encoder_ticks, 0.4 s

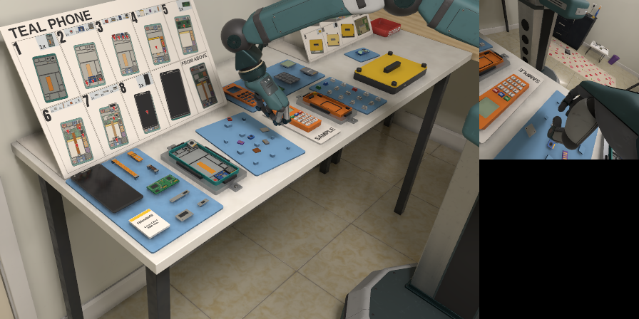R joints 58 64 56 88 -146, 332 -488 866, -24 -24 -94, -9 97 -23, 5, tips 17 33 105, 18 62 106, 6 43 70. Torso joints 628. Base. Camera 1180 196 1507, -60 -55 -58, -71 70 7
2704,2776,2683,3045,386,5,17,33,105,18,62,106,6,43,70,628,0,0,2048

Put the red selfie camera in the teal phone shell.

2710,2743,2731,2934,557,8,17,30,106,18,63,107,6,43,74,628,0,0,2048
